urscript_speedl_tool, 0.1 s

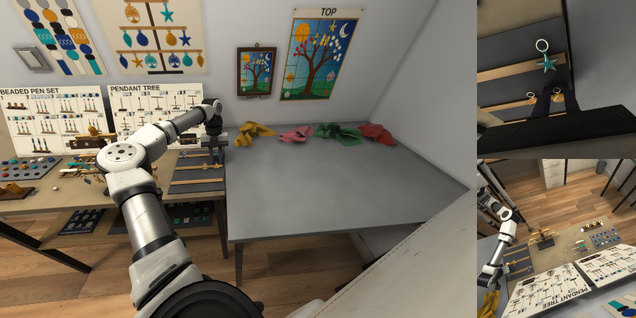R -96 462 519, 3 95 -31, 100 0 10, 24. Base. Camera 483, 0 66 75, 100 0 0

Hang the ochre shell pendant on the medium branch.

speedl(in_tool([0.002, -0.005, 0.000, 0.01, -0.08, 0.00]), a=5)
rq_move(255)
set_base([0.000, 0.000, 0.00])
